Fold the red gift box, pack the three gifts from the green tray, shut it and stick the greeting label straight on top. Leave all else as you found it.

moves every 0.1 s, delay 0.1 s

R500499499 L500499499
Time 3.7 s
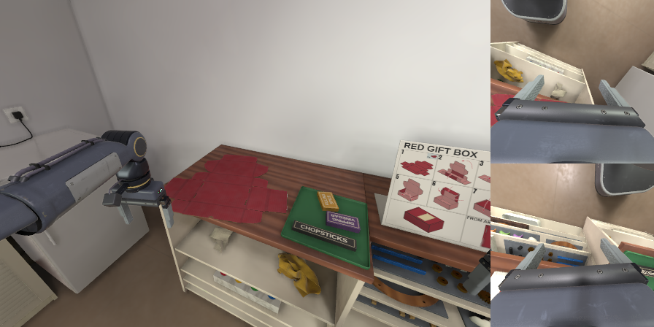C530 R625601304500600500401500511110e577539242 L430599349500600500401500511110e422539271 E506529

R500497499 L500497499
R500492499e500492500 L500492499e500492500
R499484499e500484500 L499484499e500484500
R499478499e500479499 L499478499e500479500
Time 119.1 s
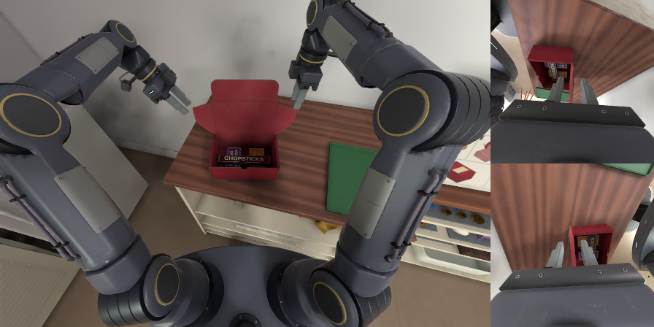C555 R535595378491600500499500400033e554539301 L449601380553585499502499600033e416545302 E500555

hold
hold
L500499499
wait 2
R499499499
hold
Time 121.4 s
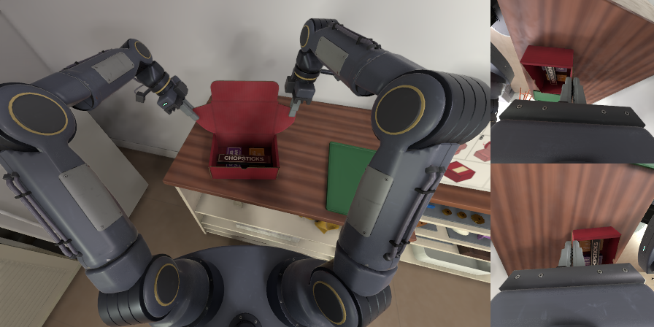C555 R534607379492600500498500400003e554539302 L455611380553585499501500600002e417546304 E500555

R500499499
R500499498500501500500 L500499499500499500500
R499499496500507500500 L500499495500493500500
R499499493501515500500 L501499492500486500500
R498499491501519500500 L502499489500482500500
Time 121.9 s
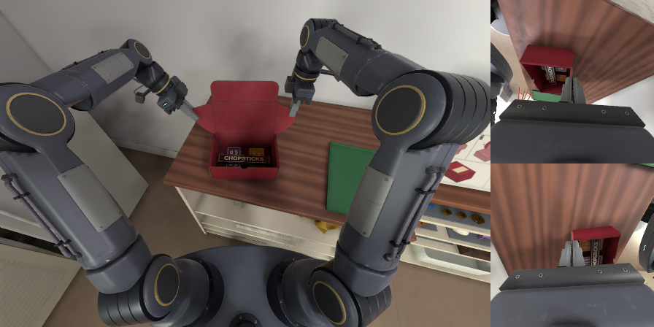C555 R534607378492600500490500400002e554538300 L455611379553585503494500600002e416544300 E500555

R498499491500518500500 L502499490500481500500
R498499492500518500500 L503499490499481500500
R498499492500519500500 L504499490499482500500
R497499492500520500500 L505499490500482500500
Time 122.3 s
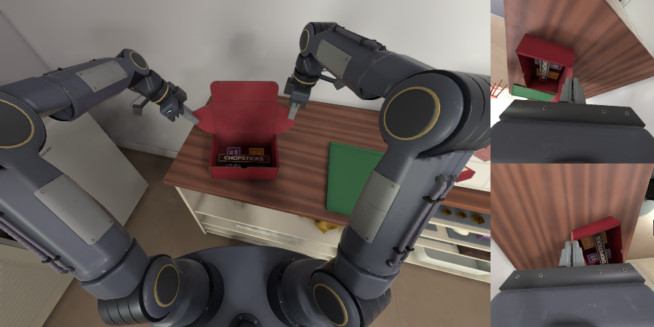C555 R533607375492600503464500407002e553536296 L456611375550585518467500594002e417538289 E500555

R496499492500519500500 L505499491500482500500
R496499493500519500500 L506499491500481500500
R495499493500518500500 L506499491499481500500
R495499493500519500500 L506499491499481500500
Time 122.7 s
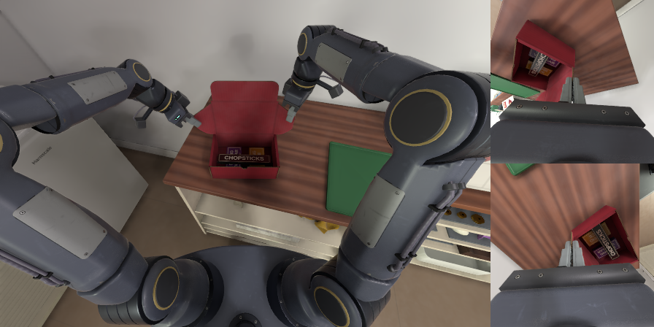C555 R532607372493600505439500420002e552534293 L458611372544585531442500582002e419534281 E500555

R494499493501519500500 L506499492499482501500
R494499494501519500500 L507500493500482501500
R494499495500519500500 L508500493499482501500
R494499495500518500500 L508499493499482500500
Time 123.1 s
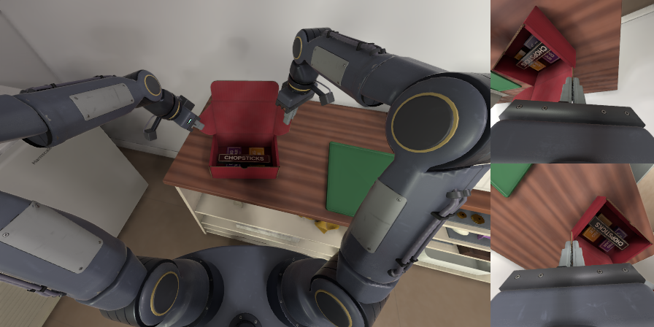C555 R529607370495600507420500441002e550533291 L460611369533585542422500563002e421532275 E500555

R494499496501518500500 L508500494499482500500
R493499496501518500500 L509500494500481500500
R493499496501519500500e489499496 L509500494500481500500
R493500495502519500500 L509500494501481500500
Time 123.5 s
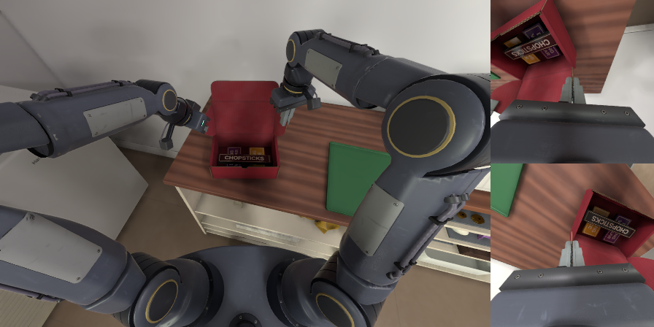C555 R527607369497600508408500461002e548532290 L463611367523585548409500542002e423530272 E500555

R493501495503518500500 L509501494502482500500
R493501494505518501500 L509502494504482499500
R493502493507517501500 L508503494505483499500
R494504491509516501500 L507505493508484499500
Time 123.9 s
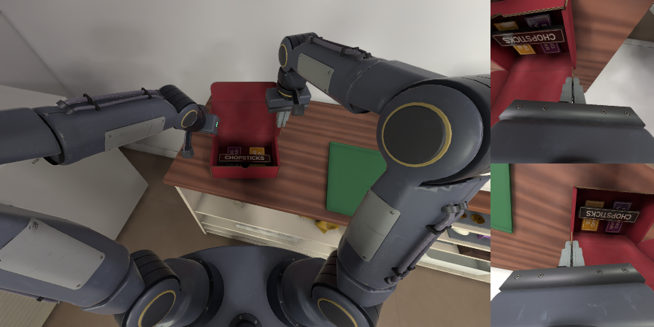C555 R523607367499599512401501487002e545531286 L467612365509582556401499517002e427529271 E500555

R495506490512513501500 L506507492511486498500
R496507489515509501500 L504508491514490498500
R498508488516506501500 L502510490515493499500
R499510488517503500500 L500511491516496499500e518497500
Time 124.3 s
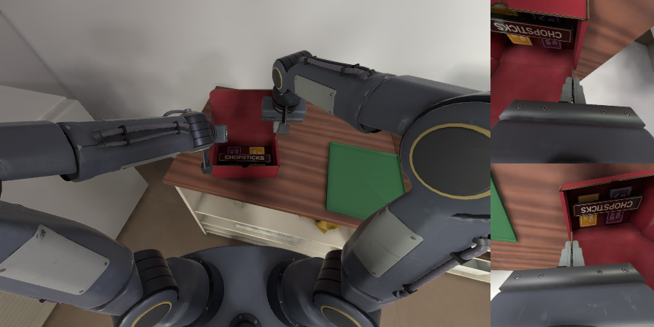C555 R521610363501595532400499507002e548528274 L470615362499570572400501497002e433528270 E500555

R500511488517502499500 L499512492516498500500
R501511489517501499500 L499512492516499500500
R501512490517501499500 L499513493517499500500
R500509491513500500500 L500510494513499499500
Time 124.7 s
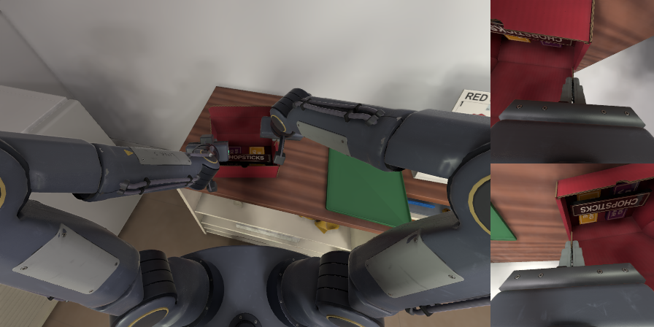C555 R521614359502586552400497508002e550527267 L470619359498553585400502496002e439527272 E500555

R500503495506500500500 L501504497506499499500
R500500498 L500501499
hold
R500499499500501500526
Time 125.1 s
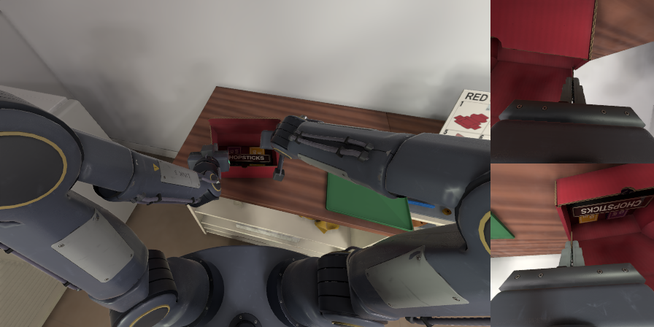C555 R521617357502579561400496507002e548526263 L470622358498543590400504496002e445528278 E500555

hold
hold
hold
R499499499
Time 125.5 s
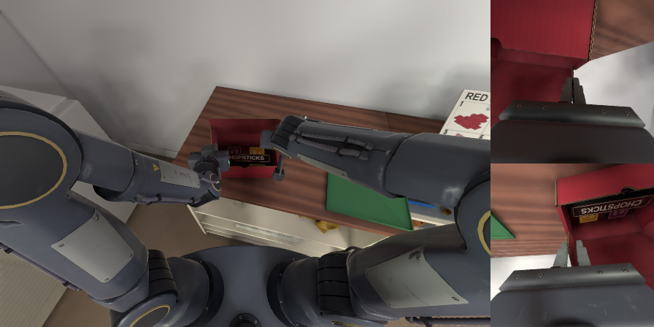C555 R521617357502579561400496508028e548526263 L470622358498543590400503496002e445528278 E500555

hold
R500499499500500500522
R503491494499498498500
R507478486498494496500
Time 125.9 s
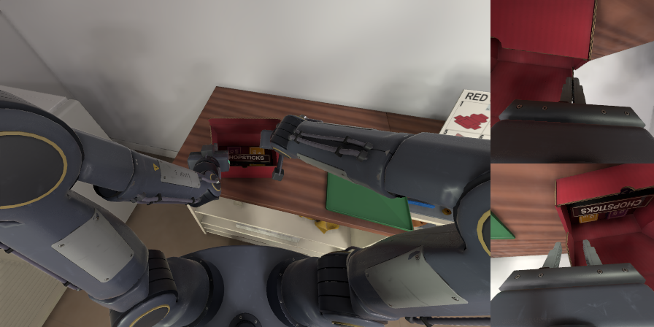C555 R521616356502579561400498507050e550526262 L470622358498543590400503496002e445528278 E500555

R512474485496490494500
R517481492494487492500
R518488499493486491500
R517490501493485491500
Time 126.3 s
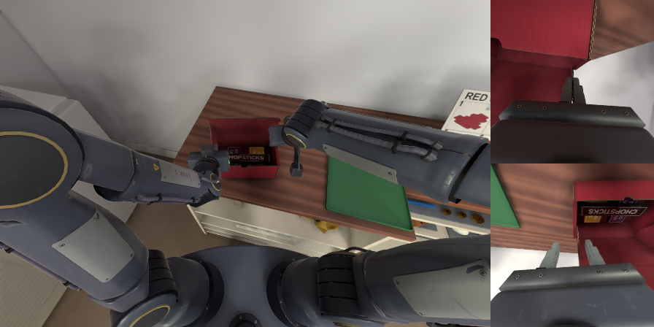C555 R527607352501584555401508489050e566528259 L470622358498543590400503496002e445528278 E500555

R514490502494485491500
R510489503494484492500
R506489505493484493500
R503490505493483493500
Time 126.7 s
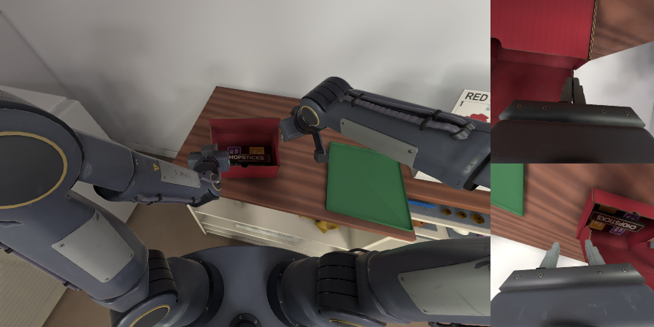C555 R532604354499588548406516469050e568529260 L470622358498543590400503496002e445528278 E500555

R501490506493483493500
R500490506493484494500
R500490506493483494500
R500489506493483494500
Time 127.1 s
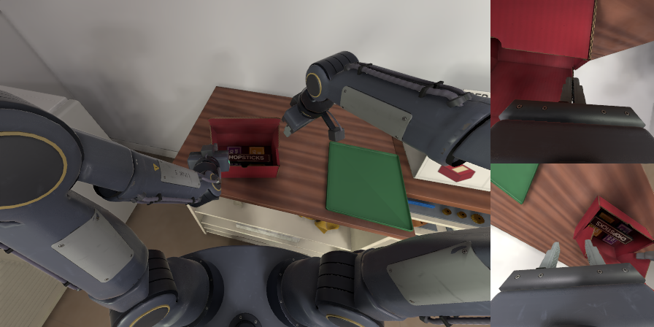C555 R532599357497593536421519442050e561528264 L470622358498543590400503496002e445528278 E500555

R500489506493484494500
R500490505493484495500
R500490505493483495500
R500489506493483494500e482501517
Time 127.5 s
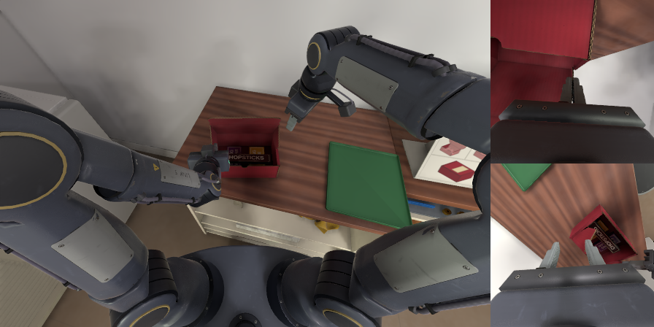C555 R533595360497597525439518423050e556527270 L470622358498543590400503496002e445528278 E500555

R498489506493483494500
R496490506493483495500
R495491506493484496500
R492492506493484497500
